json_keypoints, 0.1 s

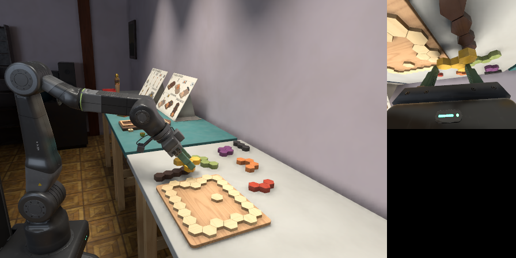R 574 -77 889, 66 4 -75, -6 100 0, 66. Camera 470 -857 1245, 14 95 -29, 99 -14 3
{"arm": {"points": [494.8, -82.6, 979.3, 576.6, -120.1, 889.1, 571.2, -34.4, 889.5]}}

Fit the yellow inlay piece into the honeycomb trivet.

{"arm": {"points": [506.1, -135.3, 978.4, 590.2, -162.7, 888.9, 580.1, -87.3, 888.6]}}
